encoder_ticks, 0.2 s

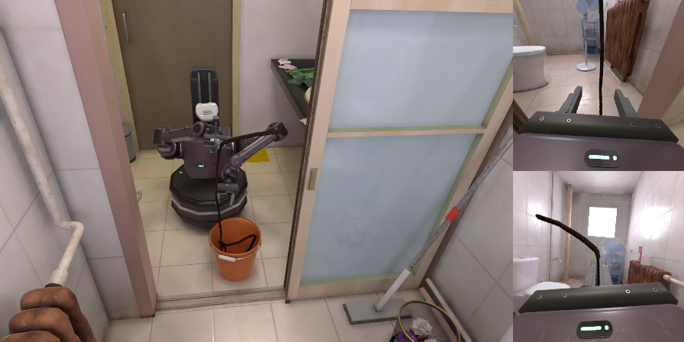R joints 132 2 -94 53 -30 -39 -71, 706 59 914, 94 10 32, 5 -99 16, 4. L joints 142 36 -131 130 -34 -49 -28, 569 75 504, 96 -22 -18, -24 -97 -8, 60. Torso joints 31. Camera 1818 22 1556, -82 13 -56, 13 99 4
3555,2075,975,2653,1710,1610,1238,4,3669,2459,557,3528,1658,1490,1733,60,31

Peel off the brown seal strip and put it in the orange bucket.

3555,2073,975,2649,1709,1610,1237,0,3612,2454,584,3473,1685,1492,1679,44,30
